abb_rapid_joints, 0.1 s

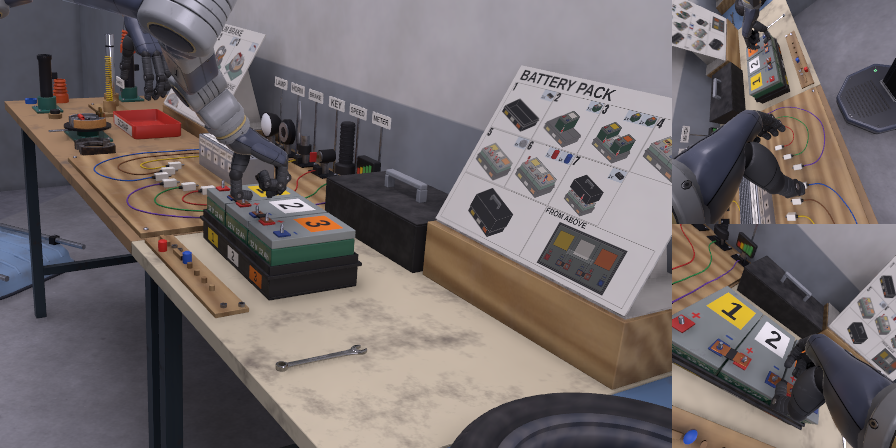R joints 51 76 -123 103 23 -52 89, 480 -188 127, 1 1 -100, 100 -3 1, 13, tips 17 27 107, 17 67 108, 7 44 74, -9 40 66, -21 39 59. L joints 68 68 -80 99 85 -88 -47, 421 270 252, -7 25 -97, -25 93 26, 85, tips 15 3 124, 21 -97 125, 4 -97 125, -12 -98 122, -27 -94 107. Torso joints 685. Base. Camera -91 -1344 534, 50 80 -32, 86 -51 6
T_ROB_R: MoveAbsJ [51.1,76.3,-123.1,103.3,23.2,-52.3,88.5], vmax, fine, tool0;
T_ROB_R: g_MoveTo 12.8;
T_ROB_R: Set_thumb [17.5,27.4,106.6];
T_ROB_R: Set_index [17.2,66.7,108.2];
T_ROB_R: Set_middle [6.6,43.8,74.1];
T_ROB_R: Set_ring [-9.5,40.1,66.3];
T_ROB_R: Set_little [-21.0,38.9,59.3];
T_ROB_L: MoveAbsJ [68.0,67.7,-79.7,98.8,85.2,-87.9,-47.2], vmax, fine, tool0;
T_ROB_L: g_MoveTo 84.7;
T_ROB_L: Set_thumb [15.1,3.0,124.3];
T_ROB_L: Set_index [21.1,-96.5,125.3];
T_ROB_L: Set_middle [3.8,-97.0,125.3];
T_ROB_L: Set_ring [-12.5,-97.6,121.7];
T_ROB_L: Set_little [-27.4,-94.5,107.2];
Set_torso [685.3];
Set_base [0.0,0.0,0.0];

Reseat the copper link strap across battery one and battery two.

T_ROB_R: MoveAbsJ [44.3,73.9,-120.3,102.5,23.7,-58.5,90.1], vmax, fine, tool0;
T_ROB_R: g_MoveTo 12.3;
T_ROB_R: Set_thumb [16.8,27.5,107.0];
T_ROB_R: Set_index [17.0,66.6,108.1];
T_ROB_R: Set_middle [6.6,43.9,74.2];
T_ROB_R: Set_ring [-9.5,40.1,65.9];
T_ROB_R: Set_little [-20.8,38.9,59.3];
T_ROB_L: MoveAbsJ [68.0,67.7,-79.6,98.9,85.3,-88.0,-47.2], vmax, fine, tool0;
T_ROB_L: g_MoveTo 85.2;
T_ROB_L: Set_thumb [15.2,3.4,123.6];
T_ROB_L: Set_index [21.2,-96.7,125.2];
T_ROB_L: Set_middle [3.7,-97.0,125.0];
T_ROB_L: Set_ring [-12.4,-97.7,121.6];
T_ROB_L: Set_little [-28.2,-97.4,105.8];
Set_torso [684.3];
Set_base [0.0,-0.1,0.0];
